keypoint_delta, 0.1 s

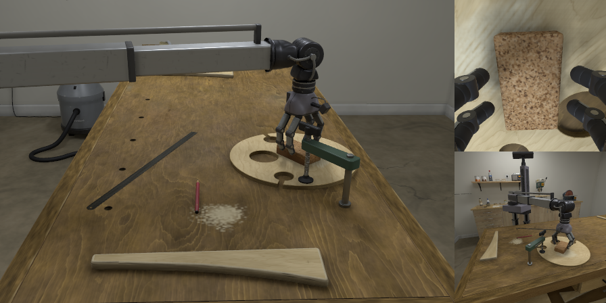R 202 506 1198, 0 100 0, -78 0 -62, 75, tips 18 -45 146, 18 45 146, -18 45 146, -18 -45 146. Camera 559, 0 41 91, 100 -1 0

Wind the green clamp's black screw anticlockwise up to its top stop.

R500472500504500503496500497t500499500i500501500m500500500r500500500
